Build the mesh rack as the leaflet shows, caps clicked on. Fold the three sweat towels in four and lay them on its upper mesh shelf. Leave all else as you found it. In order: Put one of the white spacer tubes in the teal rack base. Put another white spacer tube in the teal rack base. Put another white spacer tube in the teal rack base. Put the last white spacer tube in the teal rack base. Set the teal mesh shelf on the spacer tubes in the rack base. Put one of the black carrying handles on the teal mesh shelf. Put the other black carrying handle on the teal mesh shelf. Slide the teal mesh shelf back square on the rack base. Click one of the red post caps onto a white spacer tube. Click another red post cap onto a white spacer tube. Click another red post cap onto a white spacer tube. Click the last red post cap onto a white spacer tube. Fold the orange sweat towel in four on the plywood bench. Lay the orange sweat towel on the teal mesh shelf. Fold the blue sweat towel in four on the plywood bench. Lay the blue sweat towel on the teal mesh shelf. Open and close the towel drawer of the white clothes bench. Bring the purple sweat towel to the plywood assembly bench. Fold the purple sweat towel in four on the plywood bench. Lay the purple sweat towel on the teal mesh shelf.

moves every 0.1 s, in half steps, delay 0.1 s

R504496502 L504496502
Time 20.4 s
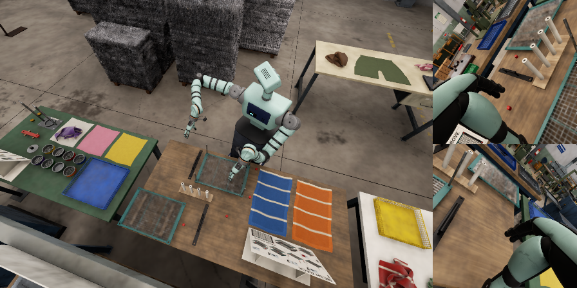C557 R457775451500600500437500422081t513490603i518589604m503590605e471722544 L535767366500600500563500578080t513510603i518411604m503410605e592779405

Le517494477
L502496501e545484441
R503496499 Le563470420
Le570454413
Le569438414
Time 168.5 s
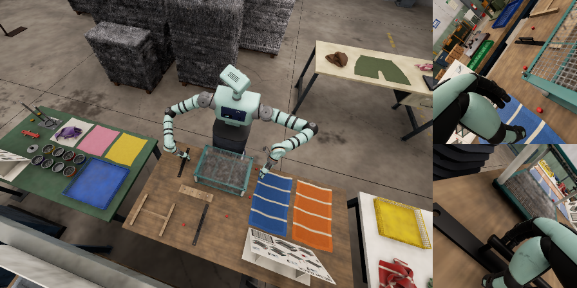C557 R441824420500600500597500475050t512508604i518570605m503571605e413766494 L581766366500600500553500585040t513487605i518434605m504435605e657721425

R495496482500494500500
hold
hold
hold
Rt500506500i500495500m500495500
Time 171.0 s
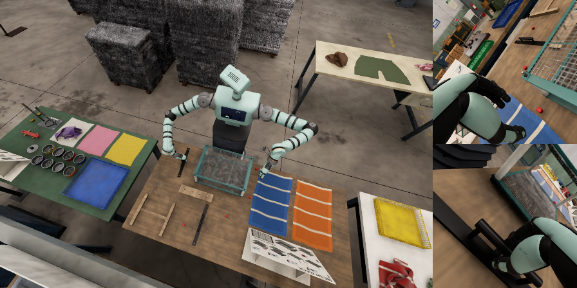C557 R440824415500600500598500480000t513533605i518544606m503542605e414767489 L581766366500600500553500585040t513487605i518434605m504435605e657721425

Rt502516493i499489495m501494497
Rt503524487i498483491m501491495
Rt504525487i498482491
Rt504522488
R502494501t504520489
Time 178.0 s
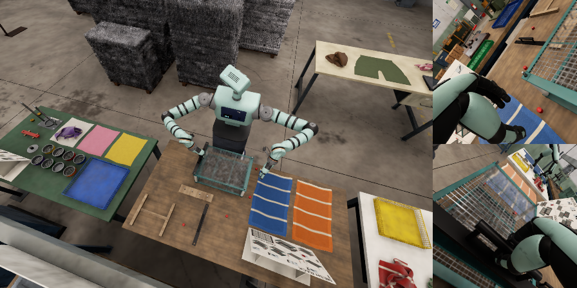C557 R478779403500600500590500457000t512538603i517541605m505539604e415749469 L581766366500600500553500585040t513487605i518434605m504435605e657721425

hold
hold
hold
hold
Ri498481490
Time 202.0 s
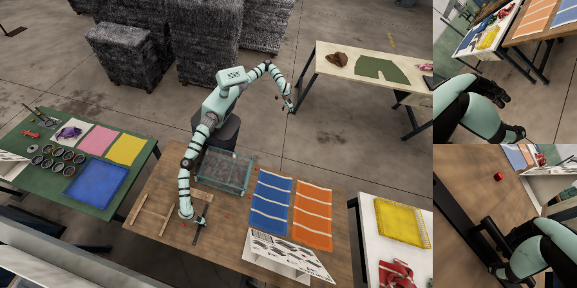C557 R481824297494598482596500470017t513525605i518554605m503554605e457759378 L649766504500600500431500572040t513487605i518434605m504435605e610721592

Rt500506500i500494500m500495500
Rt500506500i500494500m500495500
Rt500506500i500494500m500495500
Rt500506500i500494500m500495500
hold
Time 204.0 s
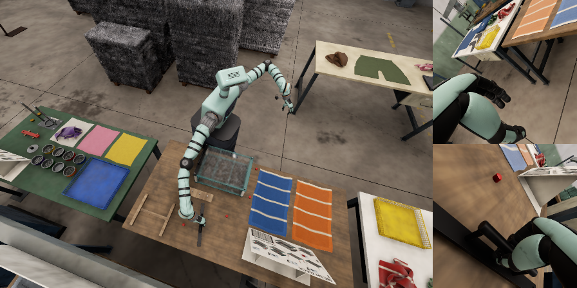C557 R481822297494598482596500470000t510539604i518541605m502540604e456758379 L649766504500600500431500572040t513487605i518434605m504435605e610721592

R498470504
R501468503
R499468502
R499468502
R499468502
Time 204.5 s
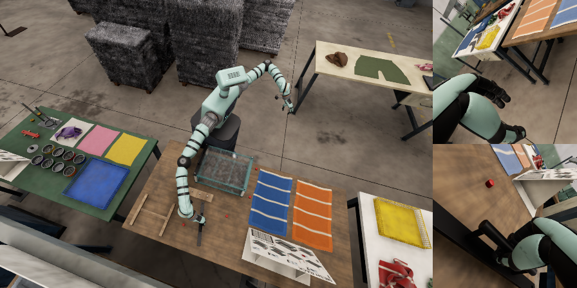C557 R481815297494598482596500470000t511540603i518540605m503541604e453754379 L649766504500600500431500572040t513487605i518434605m504435605e610721592

R500470504
R498470504
R499470502
R499472502
R498476504
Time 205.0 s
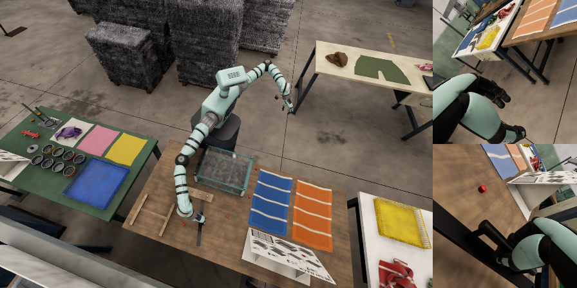C557 R481808297494598482596500470000t511540603i518540605m503541604e450749379 L649766504500600500431500572040t513487605i518434605m504435605e610721592

R500484504
R501488503
R499492502
Rt508523488i497482491
hold
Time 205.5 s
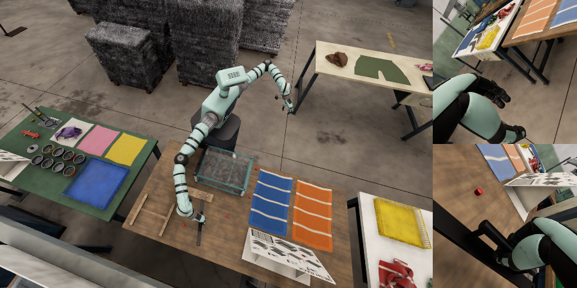C557 R481804297494598482596500470000t511540603i518540605m503541604e450747380 L649766504500600500431500572040t513487605i518434605m504435605e610721592

hold
R502486505e496484505
R505474509
R510460513
R513450514e483478510
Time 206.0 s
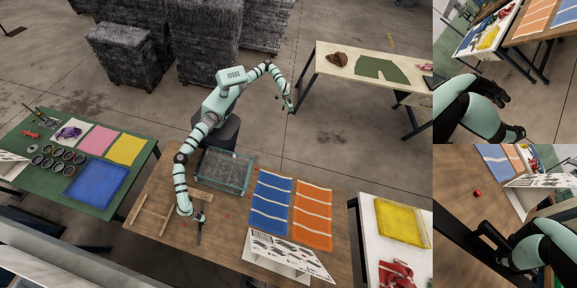C557 R482802297494598482596500470000t511540603i518541605m503540604e449744380 L649766504500600500431500572040t513487605i518434605m504435605e610721592

R517442516e483472508
R519440517
R517438516
R517442516
R519440517
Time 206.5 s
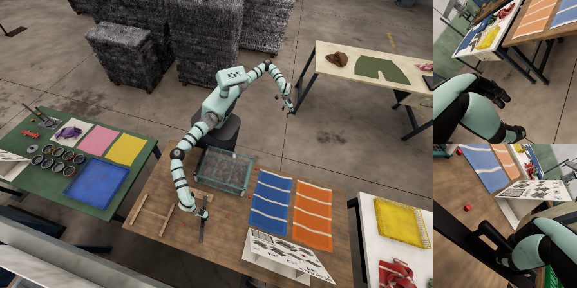C557 R486788301494598482595500470000t511540603i518541605m503540604e444735382 L649766504500600500431500572040t513487605i518434605m504435605e610721592

R518442519t509523488i497480489
R525448524501502498500
R530456531
R536470537500502500500e486498512
R540484543500504500500
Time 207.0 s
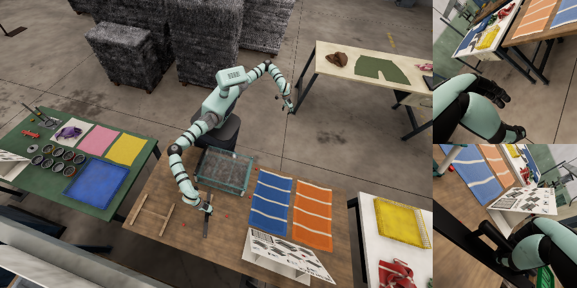C557 R493774307494598482595500469000t511540603i518540605m503540604e441728385 L649766504500600500431500572040t513487605i518434605m504435605e610721592

R542492544500504500500
R542494544500504500500e491508507
R543496547501504498500
R541498546501504498500e494508504
R541498546500504500500e497510501
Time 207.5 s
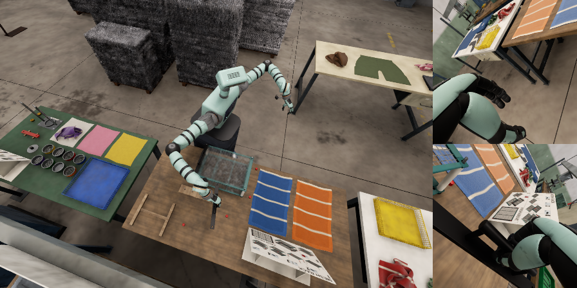C557 R505772318493598482594500466000t511540603i518540605m503540604e438729387 L649766504500600500431500572040t513487605i518434605m504435605e610722592

R542496544500504500500
R542496544501504498500
R544496545501504498500
R541496546e507498494
R541496546500504500500e510502491
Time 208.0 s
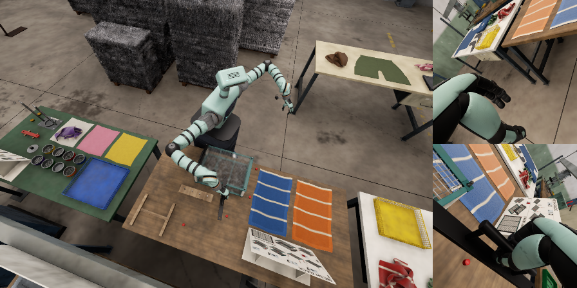C557 R517772330493598482592500461000t511540603i518540605m503540604e439729387 L649766504500600500431500572040t513487605i518434605m504435605e610722592

R542496544500504500500
R542496544500504500500
R542496544501504498500
R542496544501504498500
R542496544500504500500
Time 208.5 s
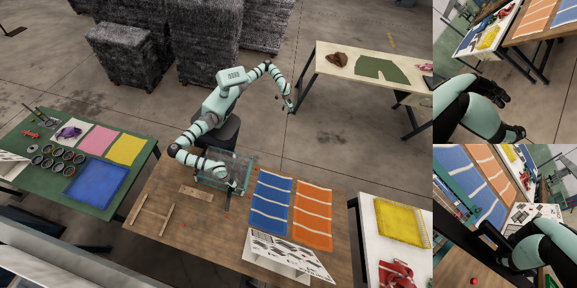C557 R530772342492598482591500458000t511540603i518540605m503540604e443726384 L649766504500600500431500572040t513487605i518434605m504435605e610722592

R542496544500504500500
R542496544
R541496546501504498500
R541498546t510523487
R542498544500504500500
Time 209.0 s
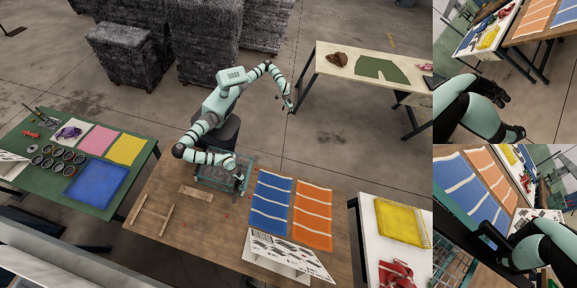C557 R542772354492598482589499454000t511540603i518540605m503540604e451719380 L649766504500600500431500572040t513487605i518434605m504435605e610722592

R542496544500504500500
R542496544502504501500
R542496544500504500500
R540496543501504498500
R540500543501504498500
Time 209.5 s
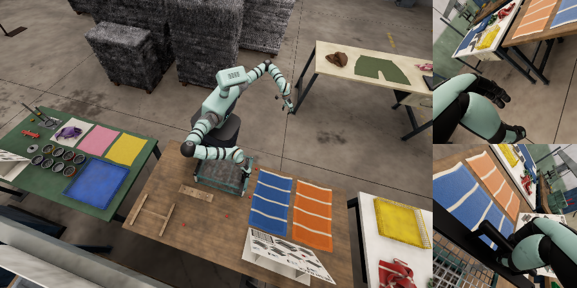C557 R554772366490598483587500451000t511540603i518540605m503540604e466708377 L649766504500600500431500572040t513487605i518434605m504435605e610721592

R538506543500504500500
R528516532
R517524521e538492499
R509520510501500498500e525502498
R501512503e513500499
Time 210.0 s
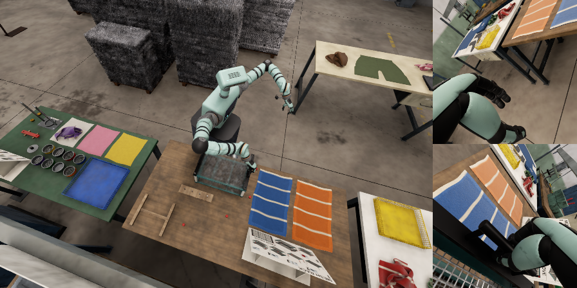C557 R563776376490598483586500448000t511540603i518539605m503540604e482701378 L649766504500600500431500572040t513487605i518434605m504435605e610721592

R497504501e507502499
hold
R497498501
hold
Rt511523488i497481489
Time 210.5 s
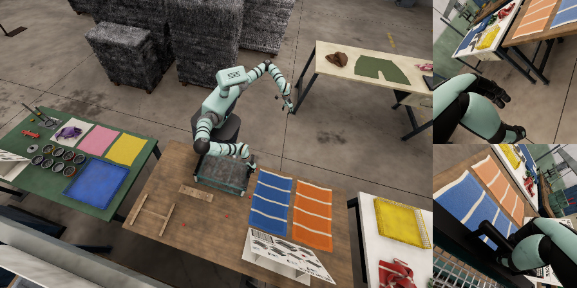C557 R564779376490598484586500448000t511540603i518539605m503540604e483701378 L649766504500600500431500572040t513487605i518434605m504435605e610721592

hold
R497500501
R498502499
R498504499
R497504501
R497504501
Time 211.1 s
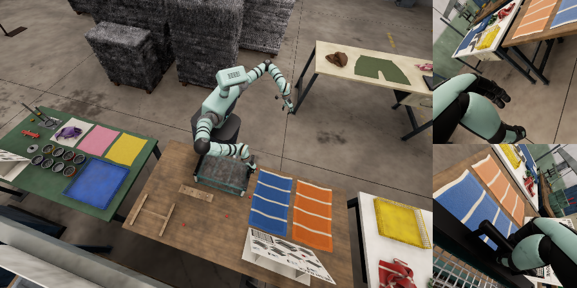C557 R564780376490598484586500448000t511540603i518539604m503540604e484701377 L649766504500600500431500572040t513487605i518434605m504435605e610721592

R497506501e511492505
R497506501e515490506
R498504499
R498504499
R497504501
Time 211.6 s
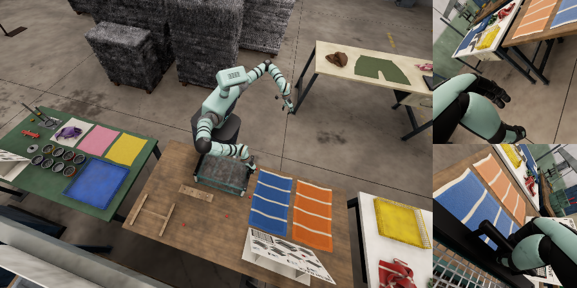C557 R564782376490598484586500448000t511540603i518539604m503540604e486700378 L649766504500600500431500572040t513487605i518434605m504435605e610721592

R497504501
R499506502
R499506502
R497504501
R497504501
